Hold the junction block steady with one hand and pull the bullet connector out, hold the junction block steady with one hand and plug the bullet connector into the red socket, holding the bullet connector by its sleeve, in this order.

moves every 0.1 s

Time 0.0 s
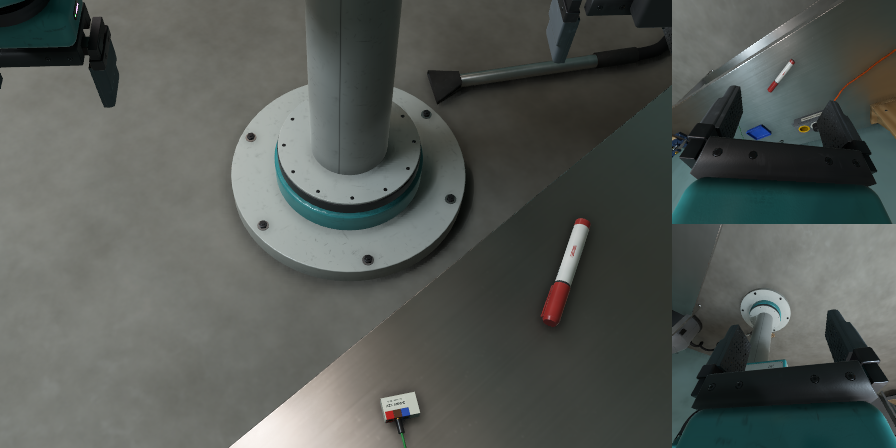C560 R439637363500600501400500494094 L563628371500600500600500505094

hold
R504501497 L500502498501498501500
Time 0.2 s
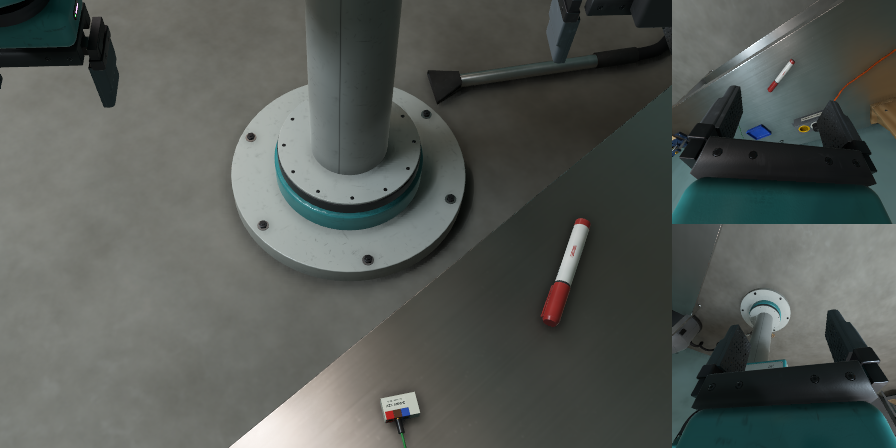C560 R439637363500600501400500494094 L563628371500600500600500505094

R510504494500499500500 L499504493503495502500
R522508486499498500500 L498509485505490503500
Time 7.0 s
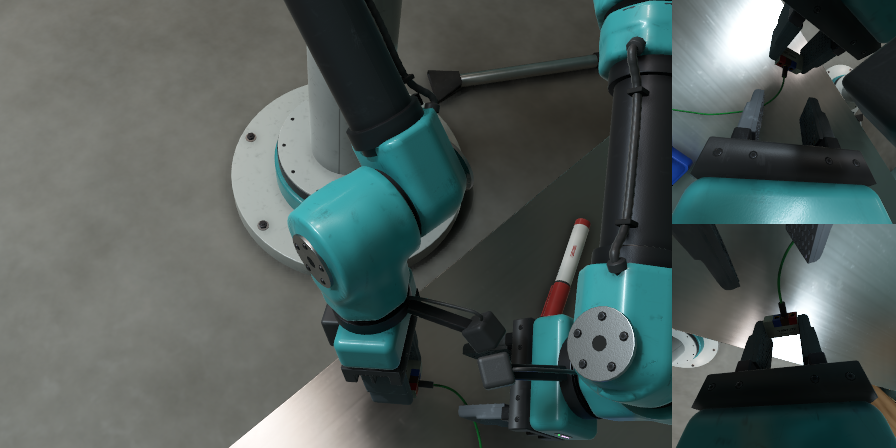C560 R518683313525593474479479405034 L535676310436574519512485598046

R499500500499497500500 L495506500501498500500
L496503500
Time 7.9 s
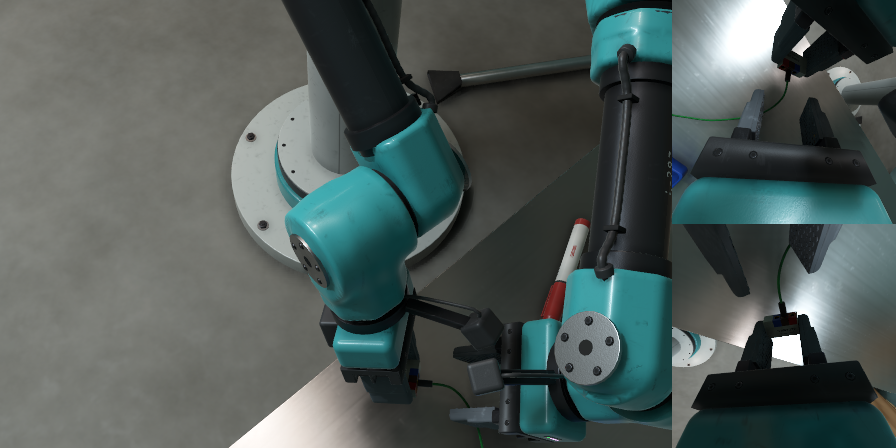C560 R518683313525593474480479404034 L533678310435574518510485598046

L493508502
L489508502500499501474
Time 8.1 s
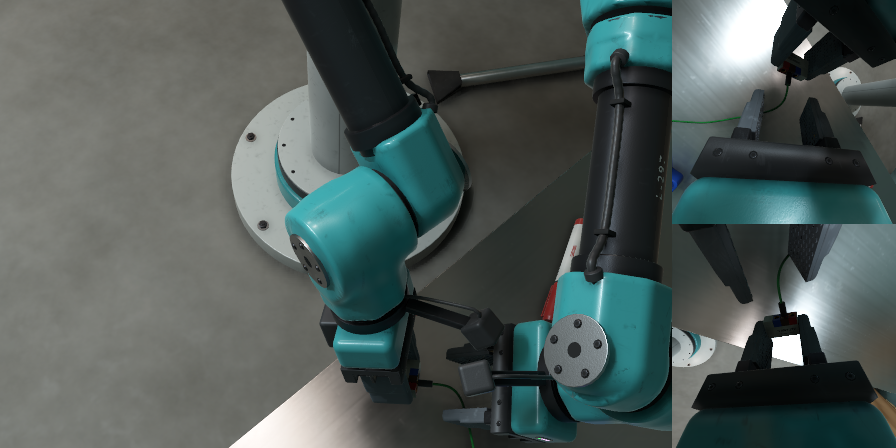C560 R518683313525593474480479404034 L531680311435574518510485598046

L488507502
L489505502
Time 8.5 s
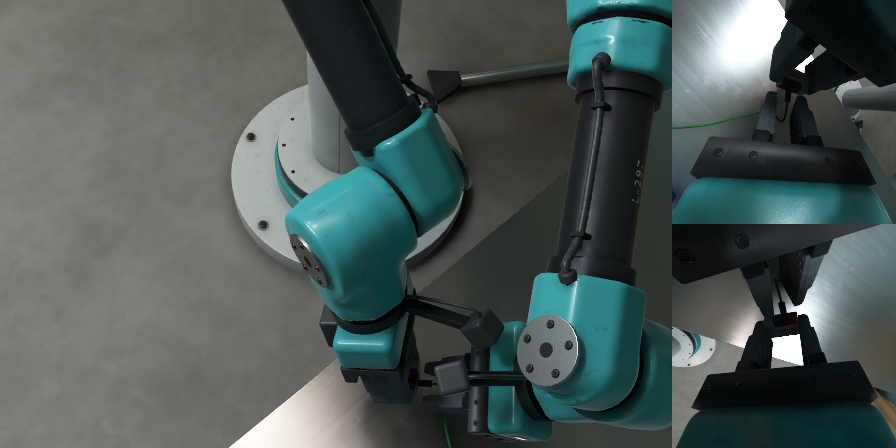C560 R518683313525593474480479404034 L527682311435573518510485598020

hold
hold
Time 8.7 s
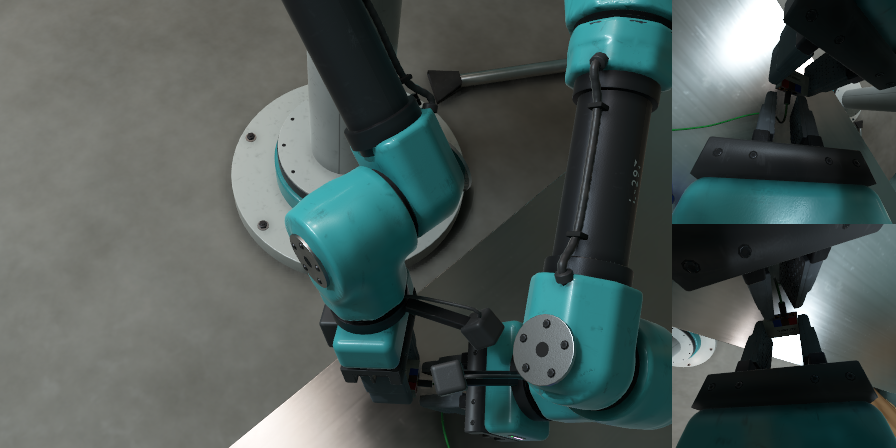C560 R518683313525593474480479404034 L526682311435573518510485598020

L500500500500500500480
hold
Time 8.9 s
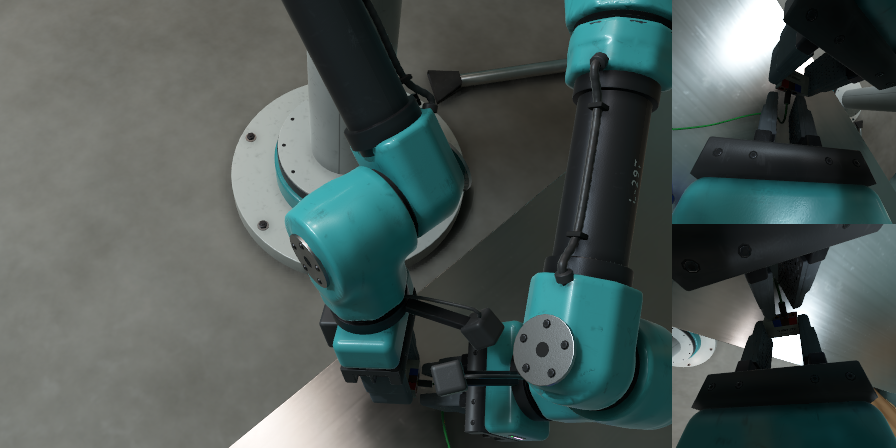C560 R518683313525593474480479404034 L526682311435573518510485598013

hold
hold
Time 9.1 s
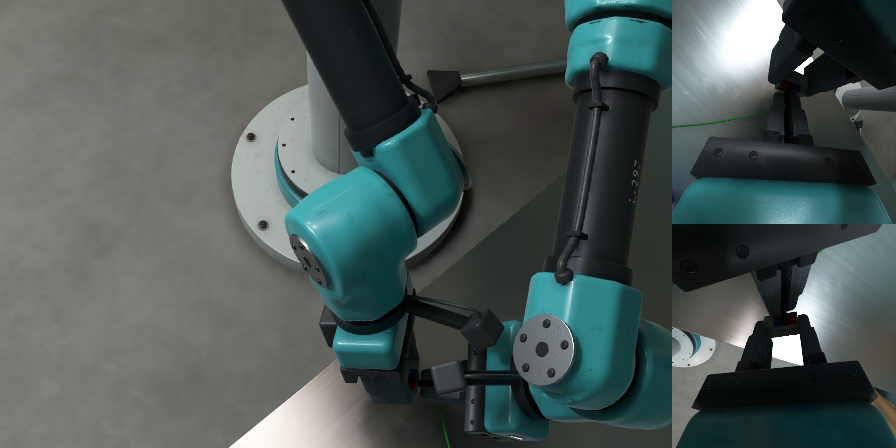C560 R518683313525593474480478404034 L526682311435573518510485598005

hold
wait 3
L503499499
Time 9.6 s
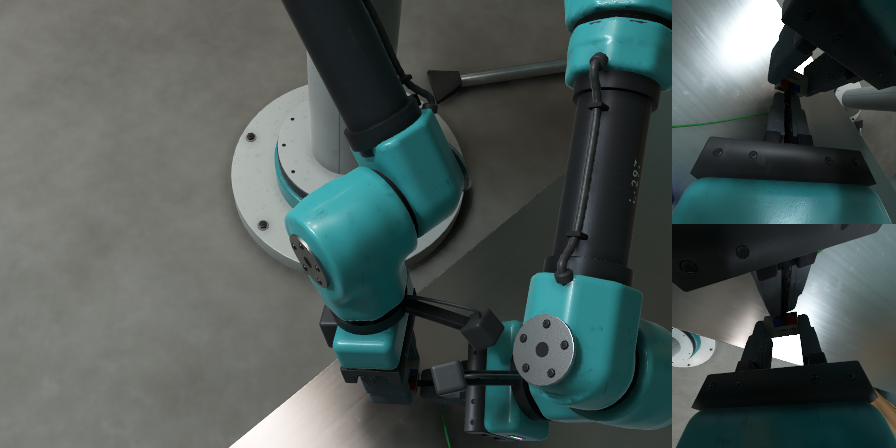C560 R518683313525593474480478404034 L526682311435573518510485598005

L505499499
L507498498
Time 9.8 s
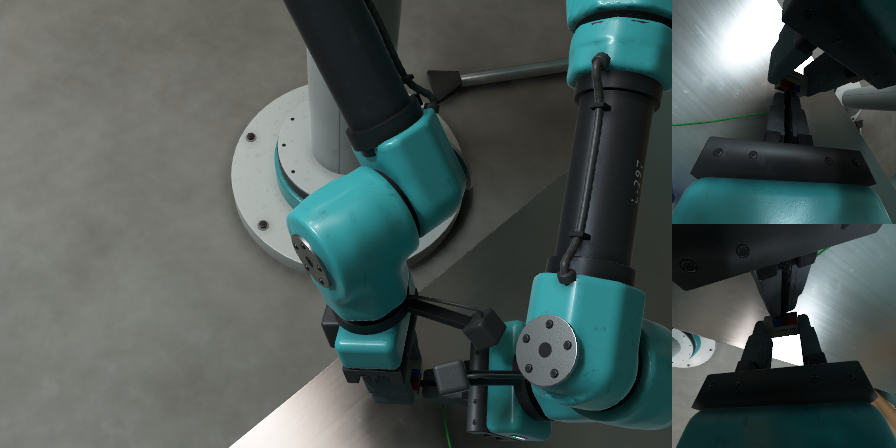C560 R518683313525593474480478404034 L527682311434573518510485598005

L509498498
L511497498
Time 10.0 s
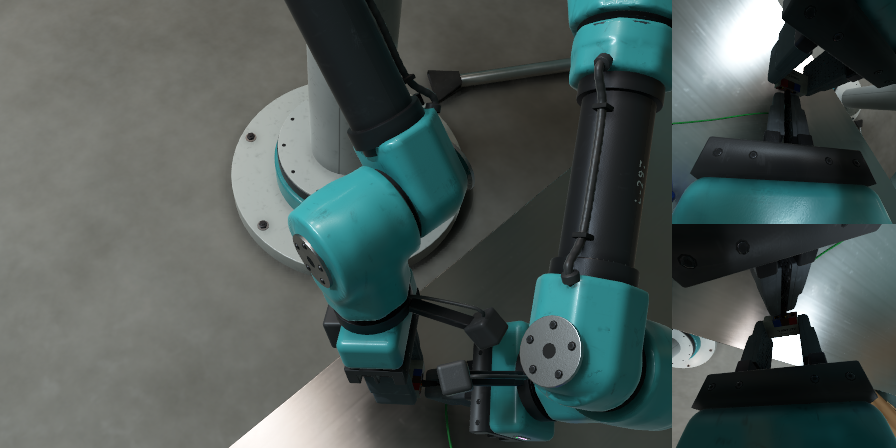C560 R519683313526593474481478404034 L528681311434573518510485598005

L513497497
L513496497
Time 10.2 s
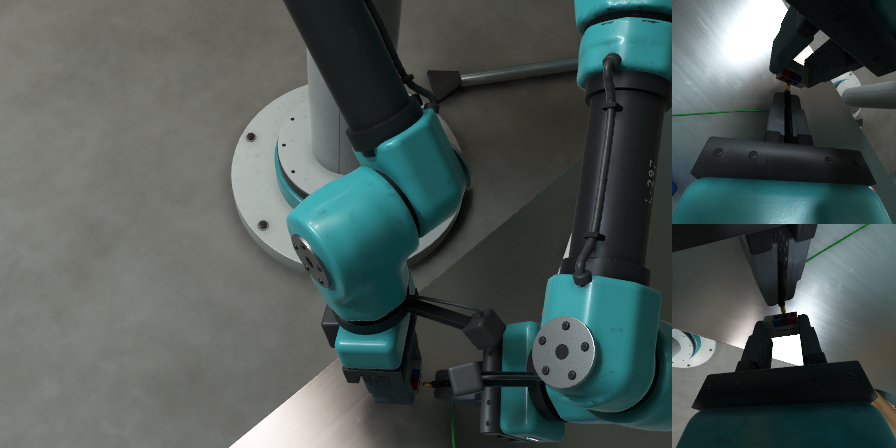C560 R518683313525593474480479404034 L531681311435573518510485598005

R498500501 L510497498
L503498497
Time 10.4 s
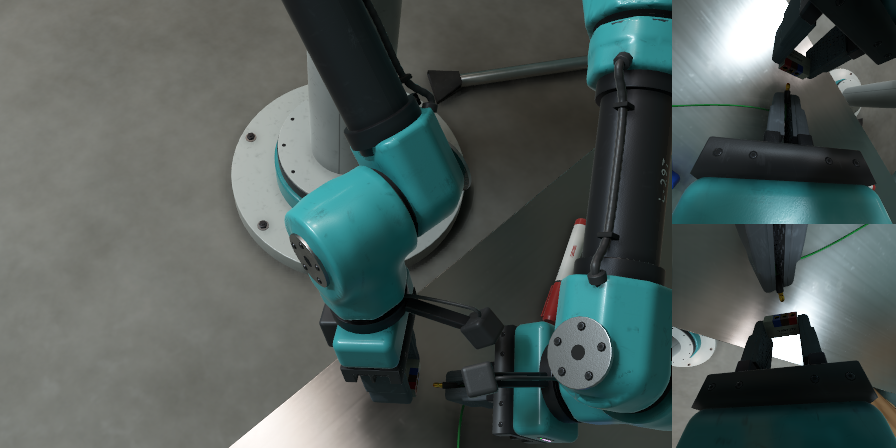C560 R518683313525593474480479404034 L532680310434573518510485598005

L500499496
L497500496
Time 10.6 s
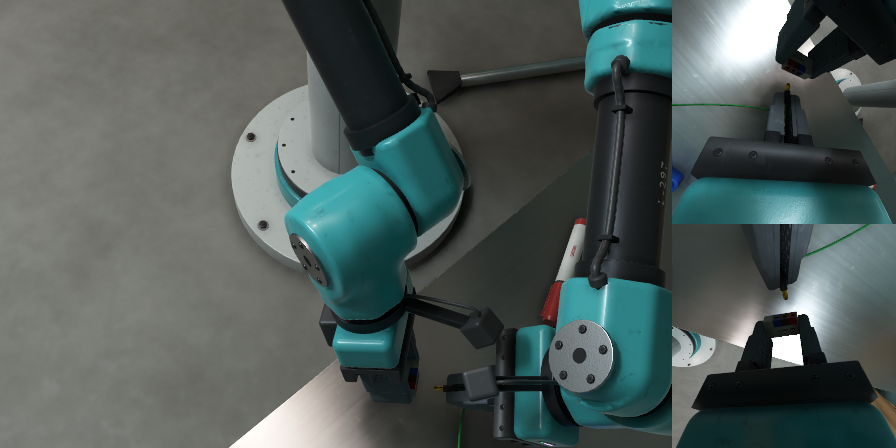C560 R518683313525593474480479404034 L532680310435573518510485598005

L495500497
hold
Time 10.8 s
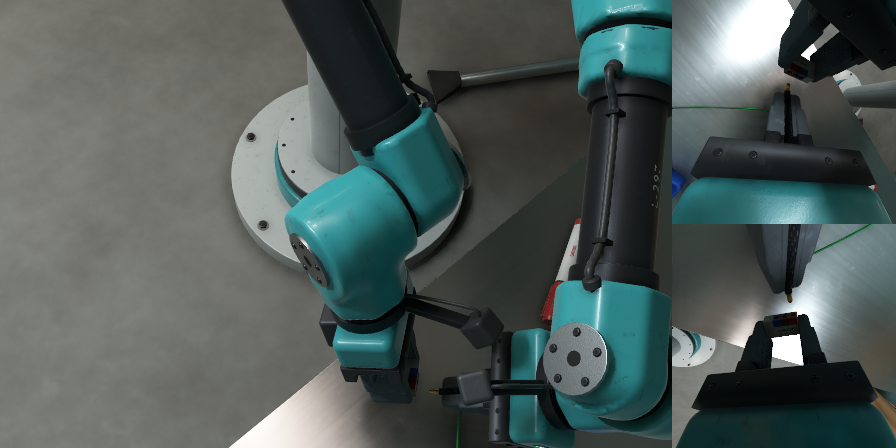C560 R518683313525593474480479404034 L531680309435573518510485598005

L499500499
hold
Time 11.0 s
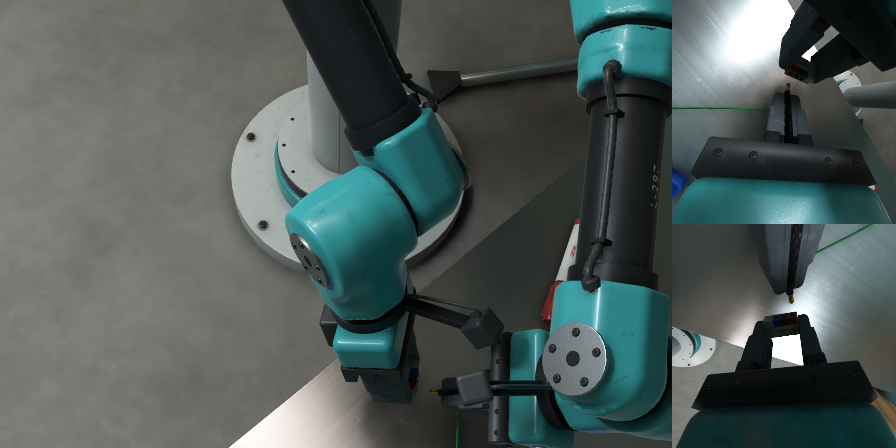C560 R518683313525593474480479404034 L531680309435573518510485598005

hold
hold
L497501501
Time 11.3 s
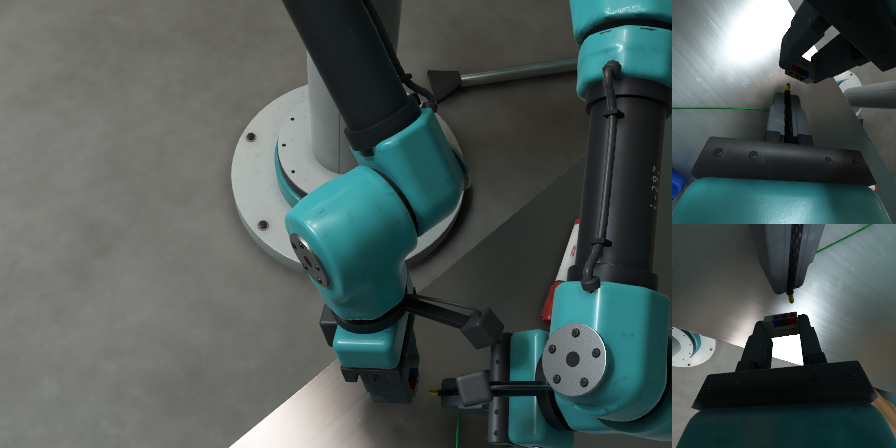C560 R518683313525593474480479404034 L531680309435573518510485598005

L494501502
L493501502
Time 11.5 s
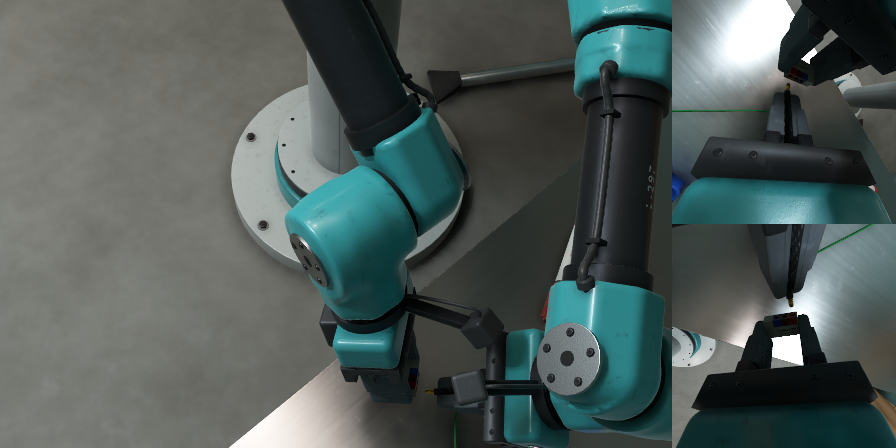C560 R518683313525593474480479404034 L530680309435573518510485598005

L494501501
L494501501
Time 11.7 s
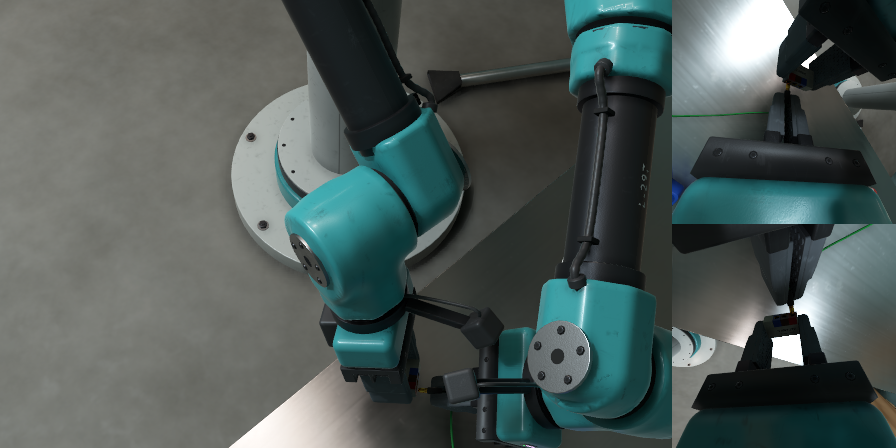C560 R518683313525593474480479404034 L528681309435573518510485598005

L494502501
L493502501
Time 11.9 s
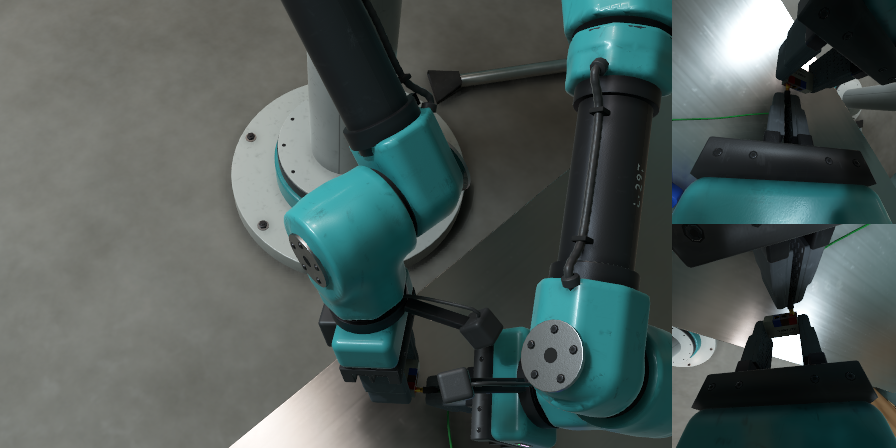C560 R518683313525593474480479404034 L527681309435574518510485598005

L491502502
L489502502
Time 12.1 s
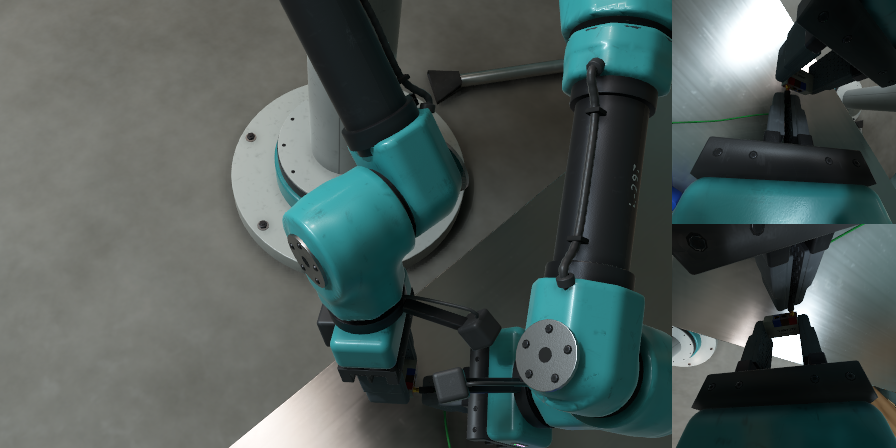C560 R517683313525593474480479404034 L526681310435574518509485598005

L488503502
L488503502
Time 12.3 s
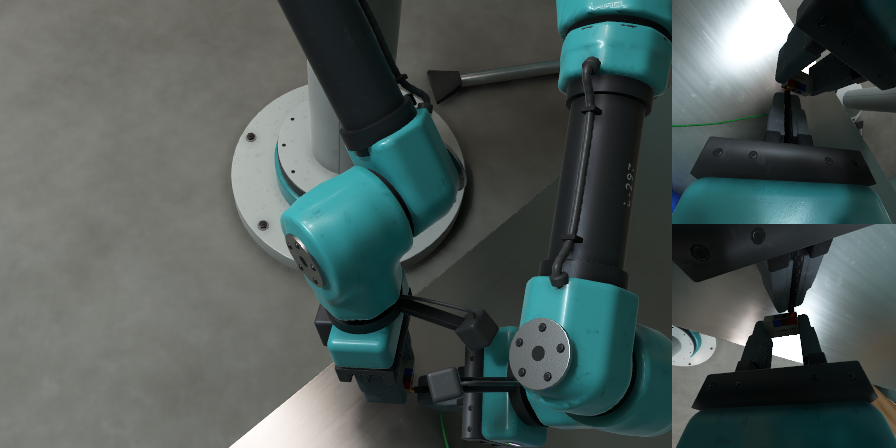C560 R517683313524594474479479404034 L525681310435574517509485598005

R506499500499498499500 L489503502
hold
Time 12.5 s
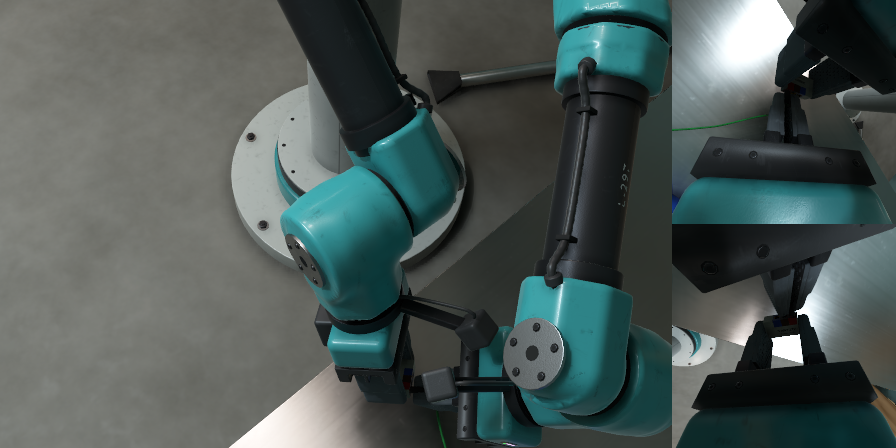C560 R517683313524593474480479404034 L525682310435574518509485598005

L494502501
L498501501
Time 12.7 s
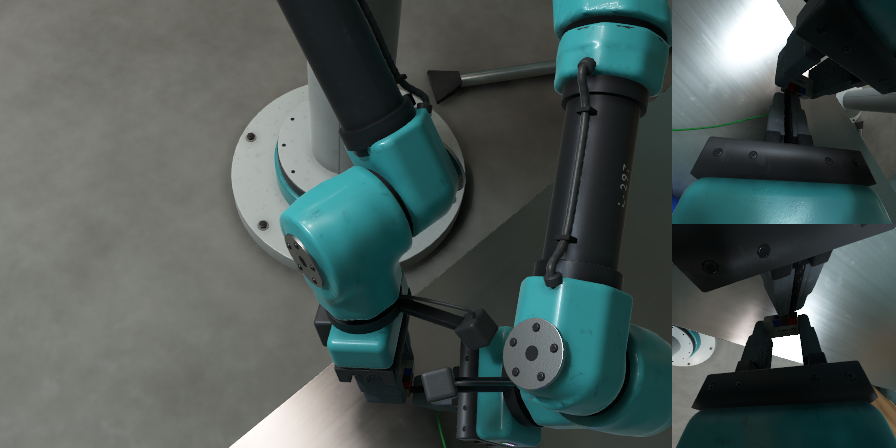C560 R517683313524593474480479404034 L525681310435574518510485598005

L502500500
L504499499
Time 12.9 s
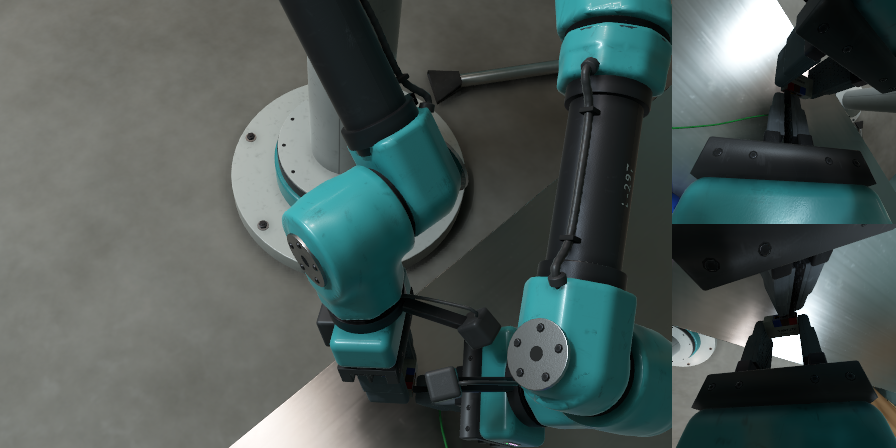C560 R517683313525593474480478404034 L525681310435573518510485598005

L505499499
hold
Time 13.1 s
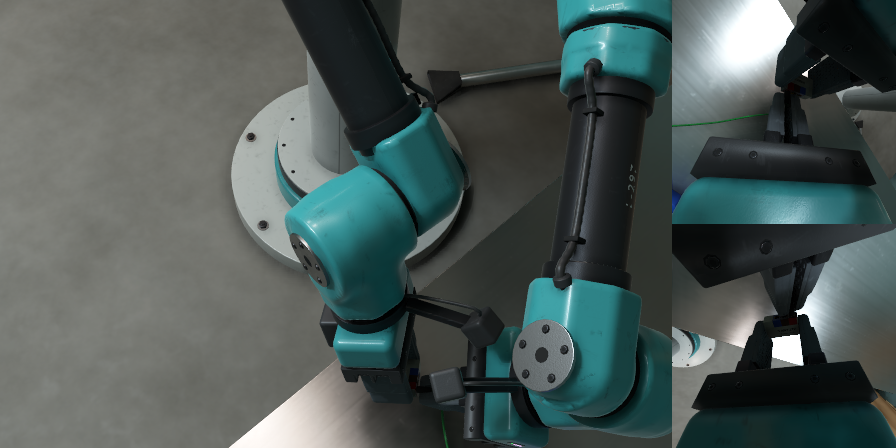C560 R518683313525593474481478404034 L526681310435573518510485598005

hold
hold
L500500500
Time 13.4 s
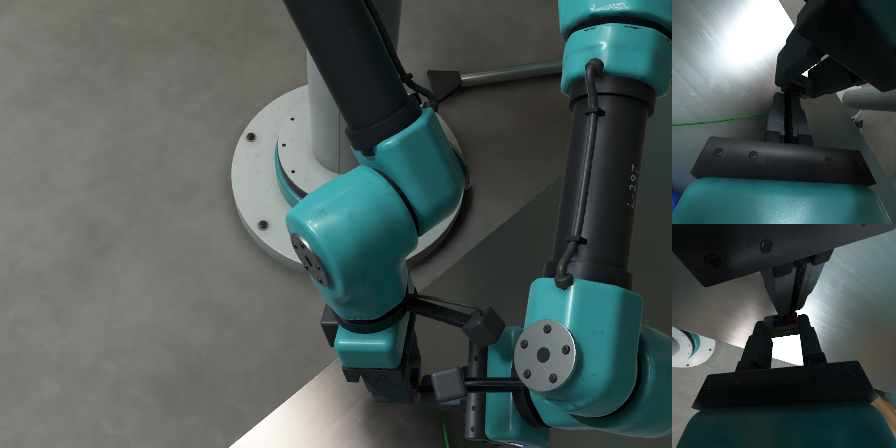C560 R518683313525593474481478404034 L526681310435573518510485598005

L498500500500500500513
R499500500 L497500500
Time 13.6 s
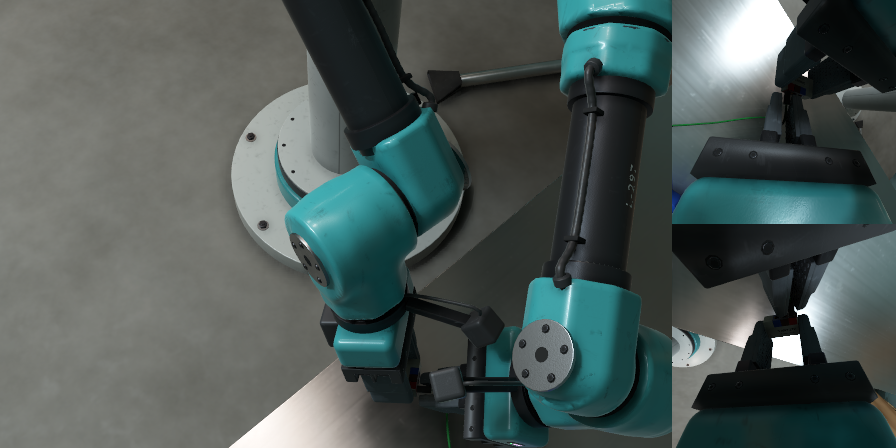C560 R518683313525593474481478404034 L526681310435573518510485598014

hold
hold
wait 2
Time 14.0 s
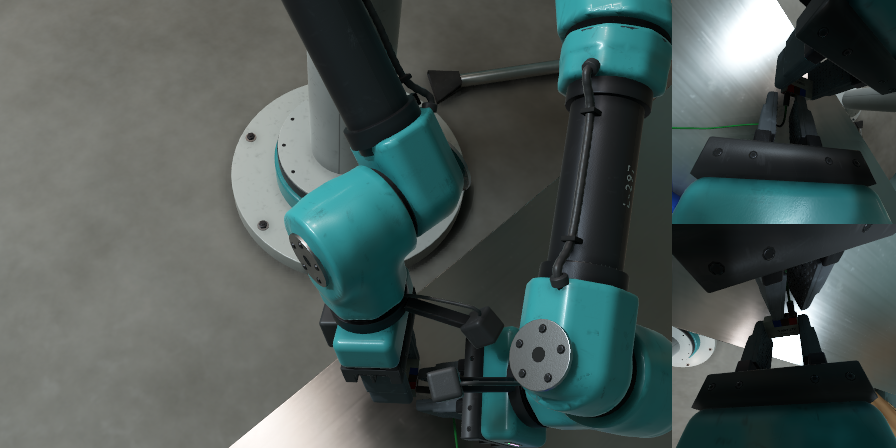C560 R518683313525593474481478404034 L525681310435573518510485598018

L504499499
R500500500500501500500 L508497498
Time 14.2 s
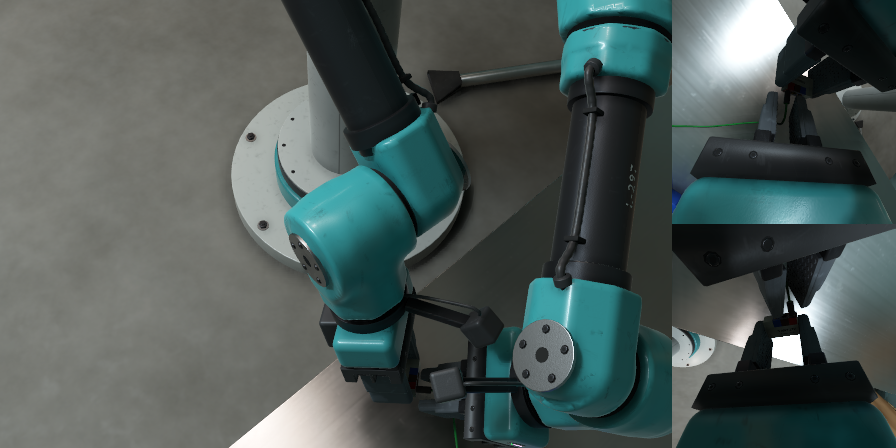C560 R518683313525593474481478404034 L527681309435573518510485598018

R500500499501504500500 L514493498
R500500499502507500500 L520487498500500500540
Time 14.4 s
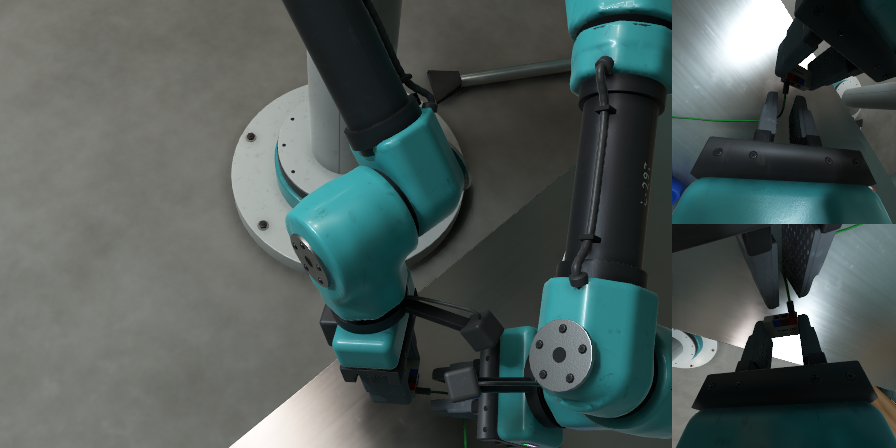C560 R518683313524593474477479405034 L530679309435573518510485598018

R501501499504512500500 L526478496500500500540
R501501498505516500500 L526471496500500500540
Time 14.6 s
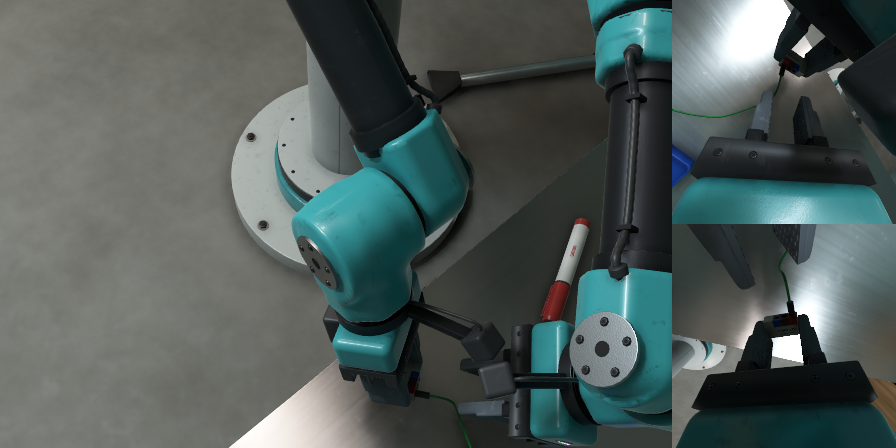C560 R518684313522594475467482407034 L536674308435573518510485598033

R501503497505517500500 L525466496500500500540
R502504497505517500500 L523464497500500500532
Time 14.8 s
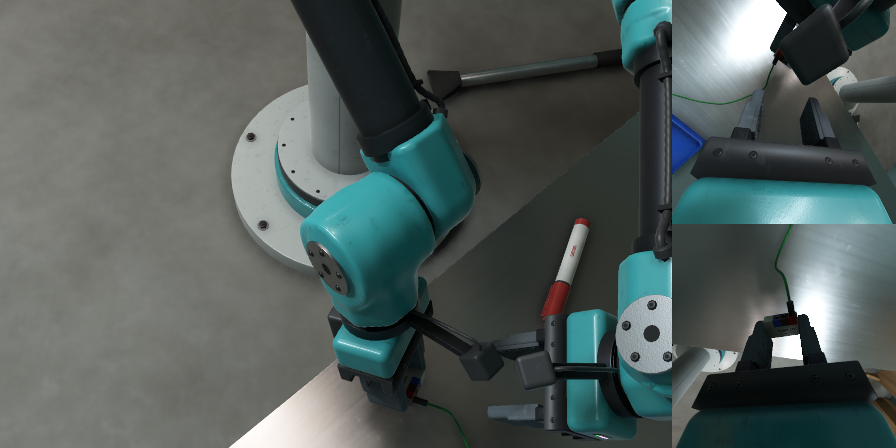C560 R518684312518595476455486412034 L541666308435574518510485598051

R502505498505517500500 L519467497
R501506499505517500500 L514471498
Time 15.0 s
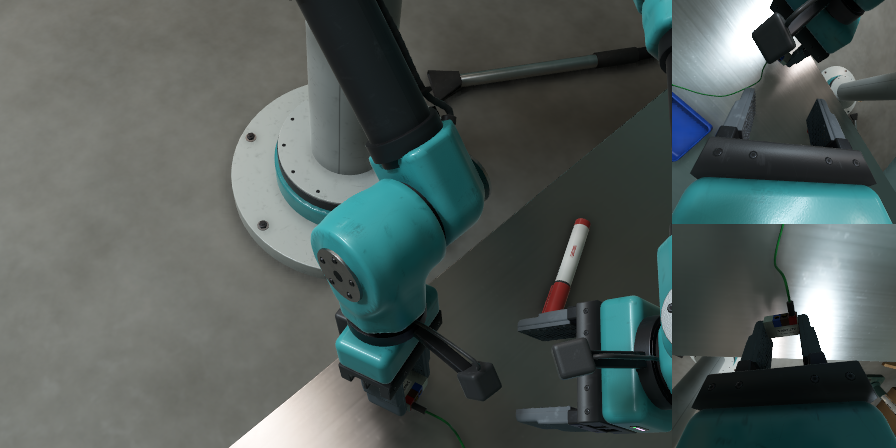C560 R519685312515596477444489418034 L545659307435574518510485598069

R500506499505517501500 L509479499
R501505499505517501500 L505488499
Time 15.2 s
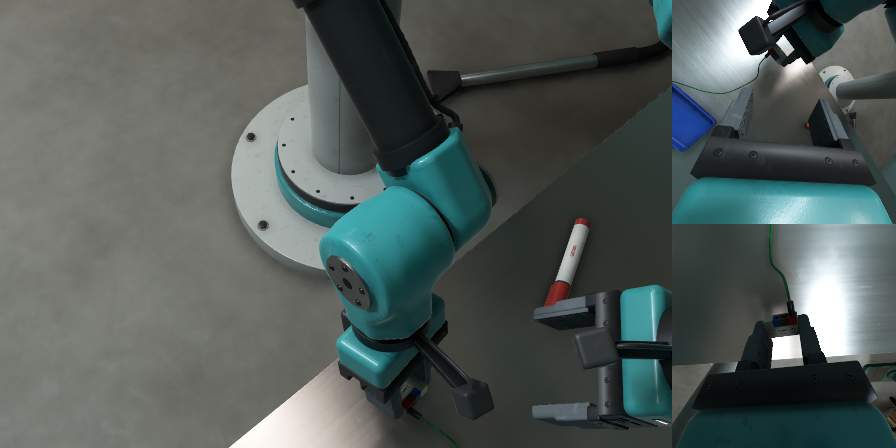C560 R519687312511597479434492426034 L547655307435574518510485598070

R501506499505517500500 L502495499
R500506499505517500500
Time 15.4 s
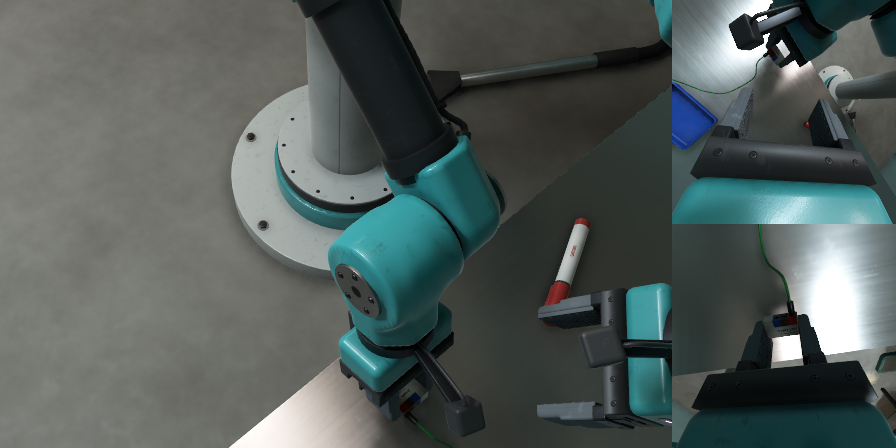C560 R519688311509598481425494434034 L547654307435574518510485598070

R499507500505517500500
R500507501505517500500
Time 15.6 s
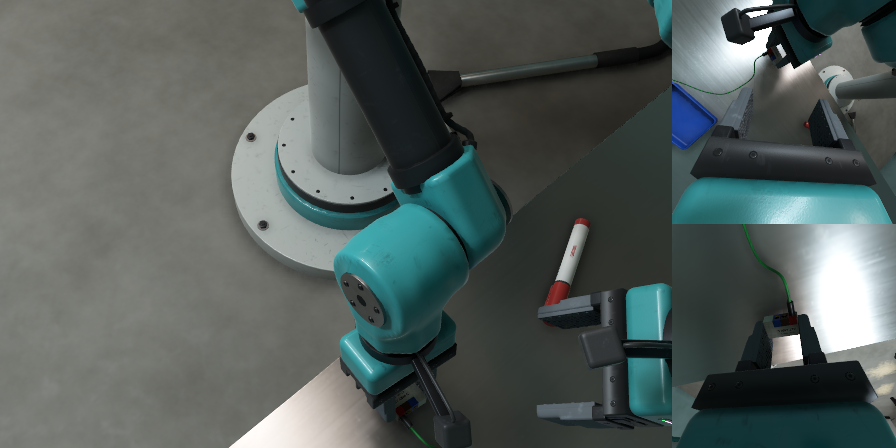C560 R519689312506599484417496445034 L547654307435573518510485598070

R500506500505517500500
R500506501505517500500
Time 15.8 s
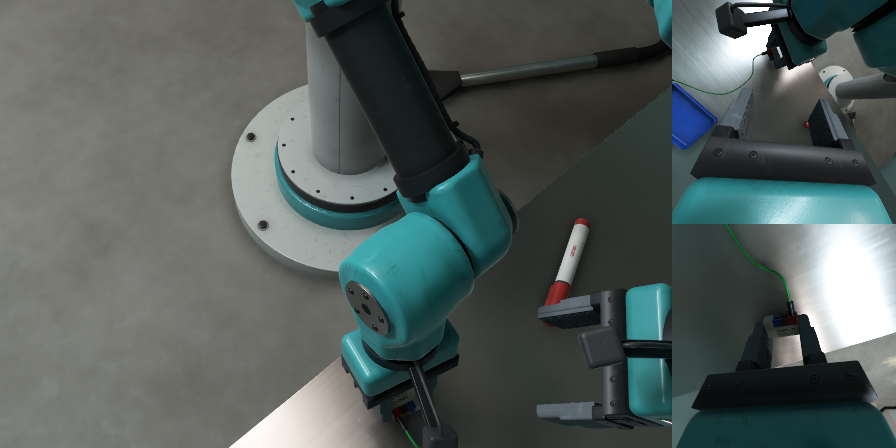C560 R519691312504599487410498456034 L547654307435573518510485598070

R500506501505517500500
R500506500505516500500
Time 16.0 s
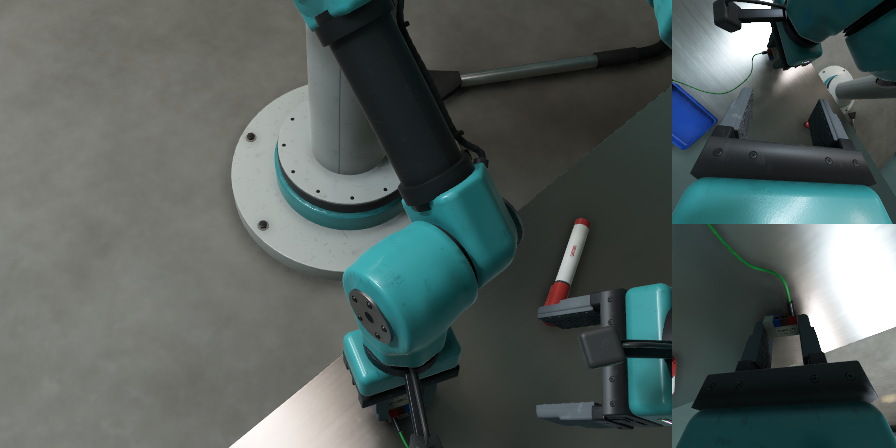C560 R519692312502600491405499468034 L547654307435573518510485598070

R500505500504512500500
R499504501502508500500
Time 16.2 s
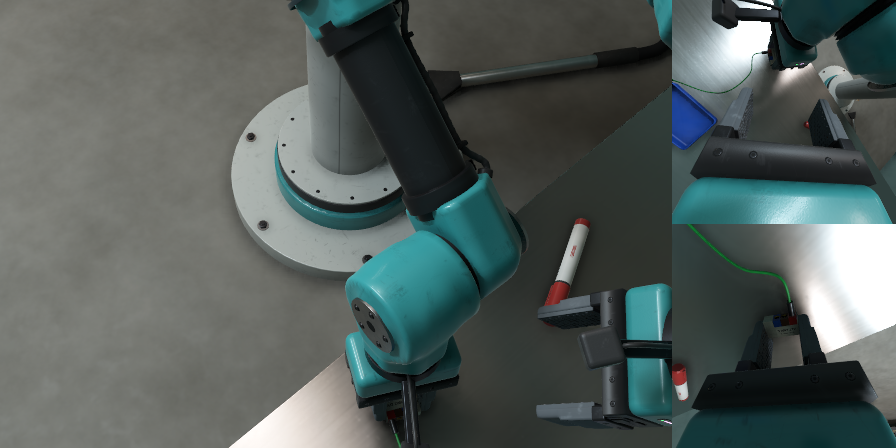C560 R519693312502600493403500476034 L547654307435573518510485598070

hold
R500501500
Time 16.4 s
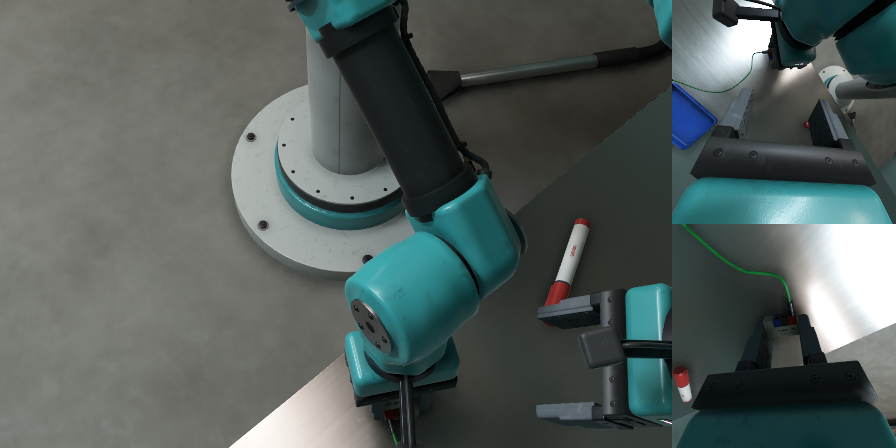C560 R518693312502600493402500478034 L547654307435573518510485598070

hold
R500501500
hold
R500500500
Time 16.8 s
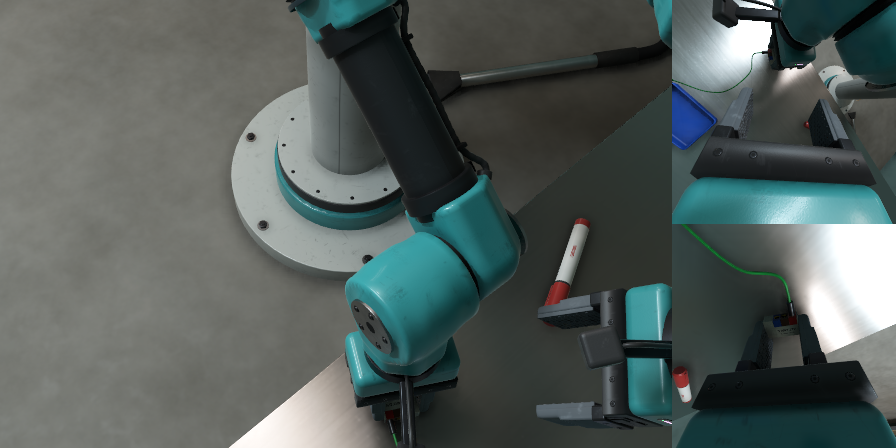C560 R519694312502600493403500478034 L547654307435573518510485598070

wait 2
R500500500500500500514
hold
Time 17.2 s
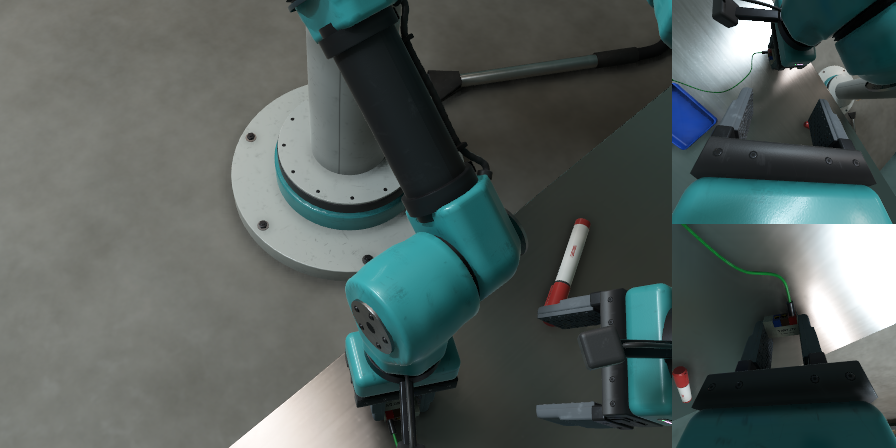C560 R519694312502600493403500478034 L547654307435573518510485598070

hold
hold
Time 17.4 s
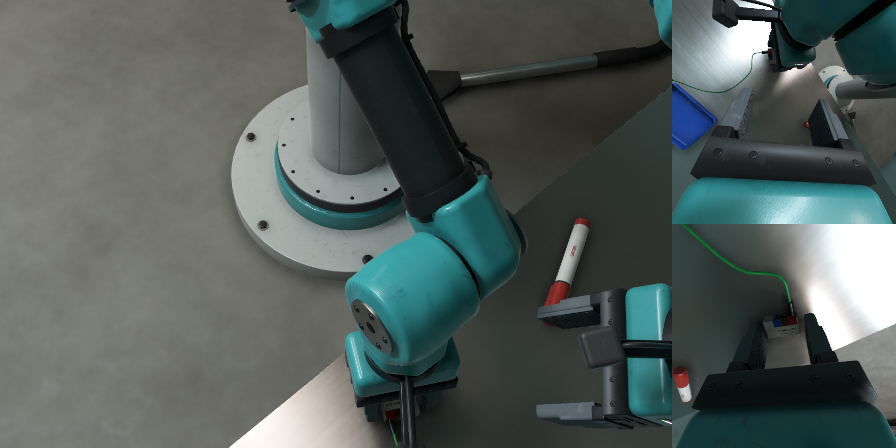C560 R519694312502600493403500478048 L547654307435573518510485598070

R500497500500500500532
R500492500
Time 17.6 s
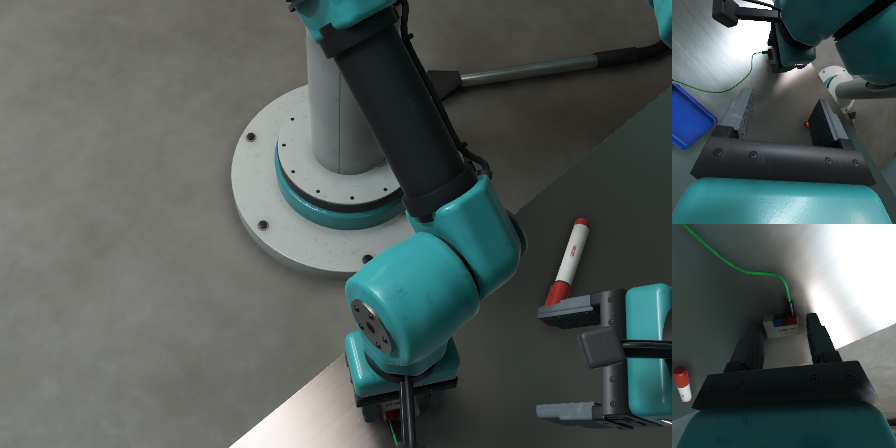C560 R518693312502600493403500478057 L547654307435573518510485598070

R498482501
R496470501
